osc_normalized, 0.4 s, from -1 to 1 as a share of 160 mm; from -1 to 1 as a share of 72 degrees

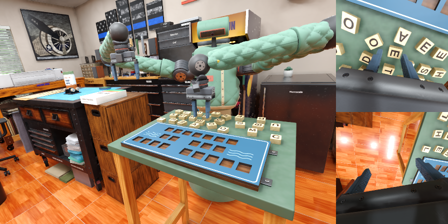R 590 -448 224, 0 0 -100, 0 100 0, 110. L 679 -81 49, 1 0 -100, -34 -94 0, 46. Base. Camera 1390 -45 297, -92 -24 -30, -22 97 -10

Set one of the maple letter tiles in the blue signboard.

[0.000, 0.002, 0.001, 0.000, 0.000, 0.000, -1.00, -0.028, -0.024, -0.024, -0.002, 0.005, -0.010, 0.17, 0.000, 0.000, 0.000]
